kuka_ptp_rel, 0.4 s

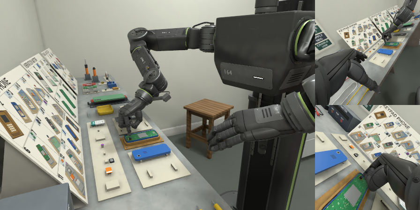R joints 93 53 -122 130 16 -61 101, 479 -147 38, 21 9 -97, 97 10 22, 0, tips 18 37 67, 15 39 104, 5 37 62, -8 34 56, -19 32 50. L joints 116 88 -125 131 111 -33 -7, 388 200 136, -9 -41 -91, -76 62 -21, 81, tips 13 10 103, 18 -89 104, 3 -90 105, -11 -90 102, -24 -88 86. Torso joints 659. Base. Camera 704 434 353, -47 -81 -34, -86 51 -3

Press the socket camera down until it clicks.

R: PTP_REL {A1 -1.88, A2 2.35, A3 -0.79, A4 -0.28, A5 -7.94, A6 4.90, A7 0.15}
L: PTP_REL {A1 -0.01, A2 -0.04, A3 0.00, A4 -0.05, A5 0.06, A6 0.01, A7 -0.04}
